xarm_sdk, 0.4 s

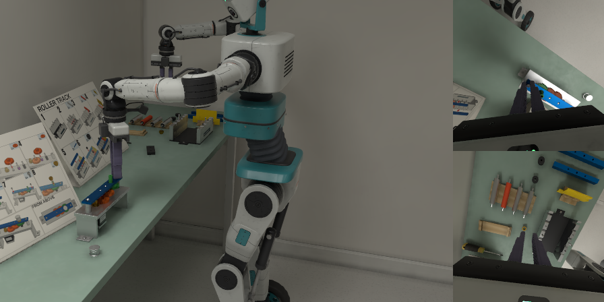R 515 -309 184, 0 0 -100, -98 -22 0, 20. L 350 469 117, 0 0 -100, -69 73 1, 10. Base. Camera -357 1781 719, 25 -91 -33, -96 -28 4
right.set_servo_cartesian([515.0, -309.4, 184.0, -179.9, 0.1, -77.5])
right.set_gripper_position(132)
left.set_servo_cartesian([350.0, 469.2, 117.1, 179.7, 0.0, -136.6])
left.set_gripper_position(67)
base.move(0.0, 0.0, 0.0)

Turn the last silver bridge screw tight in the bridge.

left.set_servo_cartesian([350.1, 469.6, 117.1, 180.2, -0.2, -185.4])
left.set_gripper_position(0)
